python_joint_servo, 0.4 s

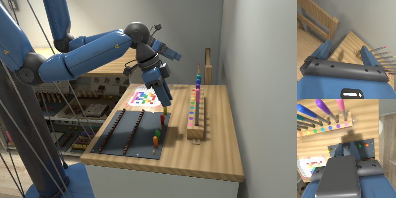R joints -19 14 94 -6 -89 18, 568 -72 931, 34 1 -94, 0 -100 -1, 24. L joints 11 -10 109 -2 -42 -157, 551 309 950, 82 18 -54, 38 -88 29, 94. Torso joints 757. Base. Camera 676 -674 1273, -24 85 -48, 97 22 -9
right.servo_j([-0.333, 0.239, 1.647, -0.106, -1.550, 0.319])
right.gripper.move(0.024)
left.servo_j([0.186, -0.176, 1.907, -0.035, -0.734, -2.748])
left.gripper.move(0.094)
torso.move(0.757)
base.move(0.000, 0.000, 0.000)

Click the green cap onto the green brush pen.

right.servo_j([-0.231, 0.116, 1.653, -0.075, -1.426, 0.231])
left.servo_j([0.186, -0.175, 1.905, -0.035, -0.734, -2.748])
